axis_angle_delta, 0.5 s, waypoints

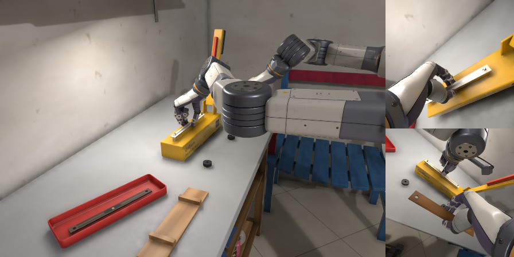R 500 -54 134, 0 0 -100, 100 3 0, 23, tips 15 26 124, 24 63 125, 6 63 125, -9 40 59, -20 39 54. L 703 28 81, 1 -1 -100, -100 -9 -1, 13, tips 15 -30 124, 24 -57 126, 7 -59 125, -10 -40 59, -21 -38 54. Base. Camera 225 806 475, 46 -78 -41, -87 -50 -3

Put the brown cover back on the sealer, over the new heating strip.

right position: 0.0 0.0 0.0; gripper: 0.8; thumb: 0.1 2.0 -0.6; index: -0.2 -1.2 -0.4; middle: 0.0 -0.9 -0.4; ring: 0.0 0.0 0.0; little: 0.1 0.0 0.1
left position: 0.0 0.0 1.0; gripper: 2.2; thumb: 0.0 0.6 0.0; index: 0.0 -0.6 0.0; middle: 0.0 -0.6 0.0; ring: 0.0 0.0 0.0; little: 0.0 -0.1 0.0
